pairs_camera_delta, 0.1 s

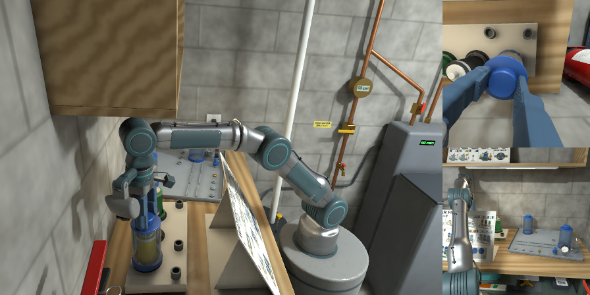R -208 199 793, -7 90 43, -21 40 -89, 41. Base. Camera 720, 7 -90 -42

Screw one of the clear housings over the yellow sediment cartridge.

position x=-9 y=-1 z=+3 rotation rx=-1.7 ry=+17.8 rz=+8.9 grip=-10 | base forward=+0 left=+0 turn_left=+0.0
